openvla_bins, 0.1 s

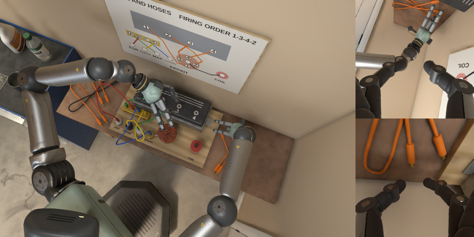R 288 52 1266, 3 -7 100, -99 -15 2, 26, tips 0 -23 145, 23 100 132, 0 21 147, -23 102 130. L -11 -53 971, 72 45 53, 20 -86 46, 26, tips 0 23 145, 23 -103 129, 0 -21 147, -23 -99 133. Base. Camera 1309, 0 -29 -96

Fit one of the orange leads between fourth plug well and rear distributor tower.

128 131 136 133 126 130 53 128 128 128 128 128 128 128 128 128 128 128 128 128 128 128 128 128 128 52 128 128 128 128 128 128 128 128 128 128 128 128 128 128 128
